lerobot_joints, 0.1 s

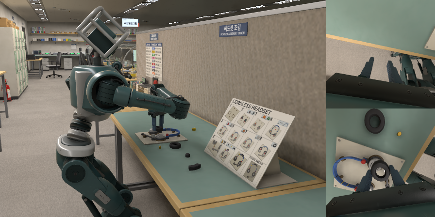R joints 75 10 -82 107 -102 100 -28, 342 30 81, -1 -1 -100, -84 -55 2, 48. L joints 110 118 -88 134 -83 111 17, 202 449 182, 0 0 -100, -1 -100 0, 37. Torso joints 329. Base. Camera -121 -1472 517, 30 93 -21, 95 -31 0
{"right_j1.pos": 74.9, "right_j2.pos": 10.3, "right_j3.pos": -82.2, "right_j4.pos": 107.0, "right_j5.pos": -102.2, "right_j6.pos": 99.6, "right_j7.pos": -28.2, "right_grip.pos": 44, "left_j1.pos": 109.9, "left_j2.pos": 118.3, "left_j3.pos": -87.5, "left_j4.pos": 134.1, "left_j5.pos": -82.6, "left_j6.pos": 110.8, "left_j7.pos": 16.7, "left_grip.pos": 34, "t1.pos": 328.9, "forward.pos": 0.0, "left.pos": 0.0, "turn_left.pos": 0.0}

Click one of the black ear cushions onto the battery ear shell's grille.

{"right_j1.pos": 76.6, "right_j2.pos": -1.0, "right_j3.pos": -83.6, "right_j4.pos": 94.6, "right_j5.pos": -102.8, "right_j6.pos": 97.6, "right_j7.pos": -37.9, "right_grip.pos": 35, "left_j1.pos": 109.9, "left_j2.pos": 118.3, "left_j3.pos": -87.6, "left_j4.pos": 134.1, "left_j5.pos": -82.6, "left_j6.pos": 110.7, "left_j7.pos": 16.6, "left_grip.pos": 34, "t1.pos": 328.9, "forward.pos": 0.1, "left.pos": -0.1, "turn_left.pos": 0.0}
